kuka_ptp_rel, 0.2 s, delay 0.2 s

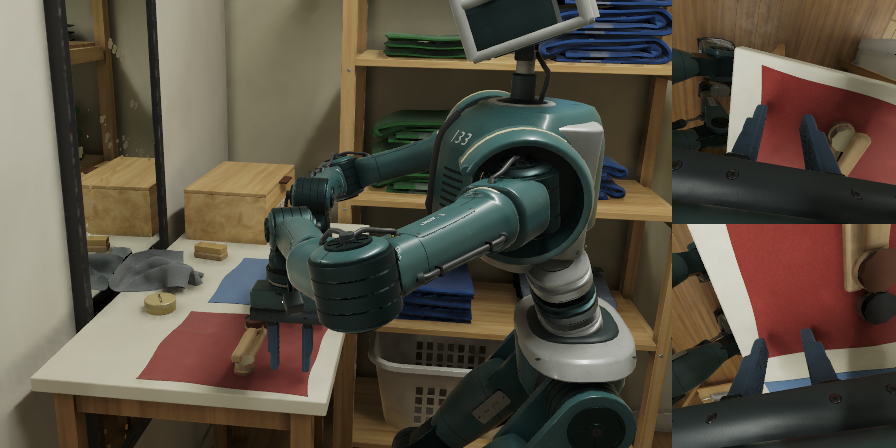R joints 69 13 -82 106 71 -99 0, 356 20 34, 1 0 -100, 100 1 1, 36. L joints 81 55 -94 125 -100 84 -19, 358 196 32, 0 0 -100, 100 0 0, 36. Torso joints 333. Base. Camera 191 1116 542, 11 -95 -30, -99 -12 2

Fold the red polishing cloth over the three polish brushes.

; hold
